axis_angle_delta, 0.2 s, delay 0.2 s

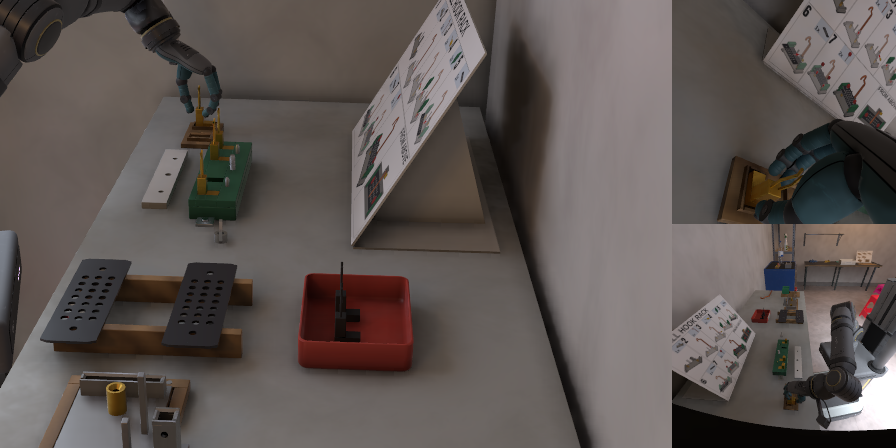R 470 306 43, 4 -3 -100, 77 -63 5, 22, tips 13 22 105, 20 57 105, 5 57 106. Base. Camera 320 -1296 602, 21 88 -43, 97 -22 3

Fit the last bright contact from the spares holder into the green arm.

position: 0.0 0.0 -0.5; rotation: -0.90 -0.33 0.28 0.1; gripper: 2.1; thumb: 0.0 0.1 0.0; index: 0.0 -0.1 0.0; middle: 0.0 -0.1 0.0
base: 0.0 0.0 0.0
